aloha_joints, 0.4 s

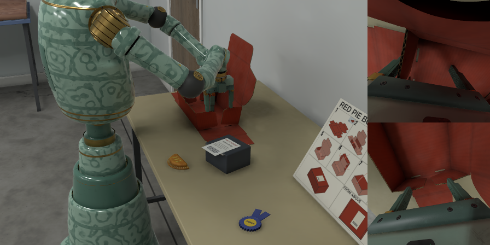R joints 53 18 -63 85 87 -116 4, 470 -88 878, 2 1 -100, 100 -2 2, 89. L joints 76 17 -114 64 104 -67 69, 504 141 796, 0 1 -100, -1 -100 -1, 110. Torso joints 390. Base. Camera -165 -1721 1638, 26 87 -43, 95 -30 -2
[1.334, 0.302, -1.986, 1.117, 1.811, -1.163, 1.208, 1.00, 0.925, 0.315, -1.104, 1.476, 1.526, -2.019, 0.076, 0.81, 0.390, 0.000, 0.000, 0.000]

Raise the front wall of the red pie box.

[1.548, 0.430, -2.032, 1.452, 1.879, -1.287, 1.412, 1.00, 0.907, 0.300, -1.105, 1.424, 1.493, -1.980, 0.027, 0.68, 0.390, 0.000, 0.000, 0.000]
